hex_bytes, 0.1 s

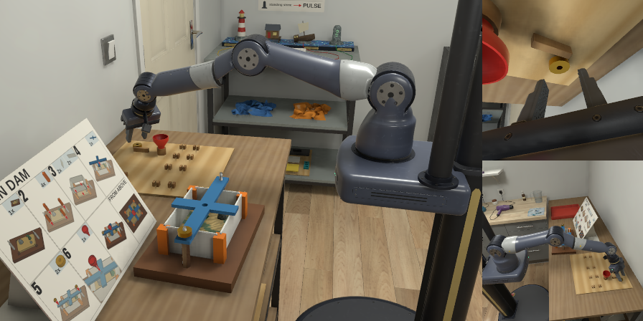R -336 601 1484, -29 86 42, -82 0 -58, 44. Base. Camera 1492, 0 42 91, 100 -1 0

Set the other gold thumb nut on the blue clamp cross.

82580B84C80080080099B800800800
